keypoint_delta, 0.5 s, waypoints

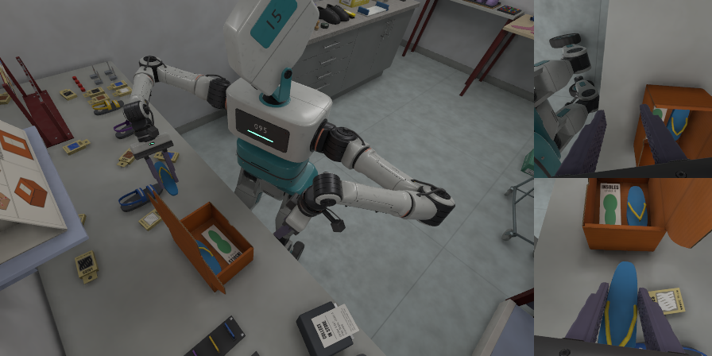R -309 768 616, 31 86 -41, -80 0 -59, 42. L 94 713 414, -27 95 16, -53 -1 -84, 50. Base. Camera 1730, 5 76 65, 100 -6 0

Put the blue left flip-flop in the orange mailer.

R643500372508498514524501509 L500500500500500500500500500 B500500500
